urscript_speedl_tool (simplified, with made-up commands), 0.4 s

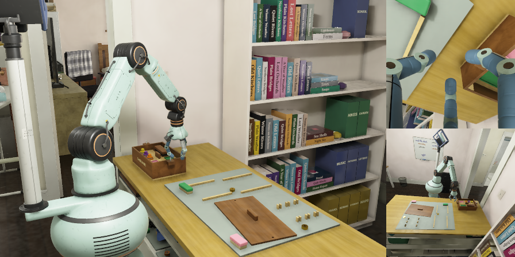R -71 637 1763, 4 100 8, -51 -5 86, 46, tips 0 -31 147, 27 15 147, -27 16 147. Base. Camera 1586, 0 28 96, 100 1 0

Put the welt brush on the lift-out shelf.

speedl(in_tool([0.037, -0.206, 0.011, 0.07, 0.11, -0.03]), a=5)
rq_move(172)
set_thumb([0.000, 0.000, 0.000])
set_index([0.000, 0.000, 0.000])
set_middle([0.000, 0.000, 0.000])
set_base([0.000, 0.000, 0.000])
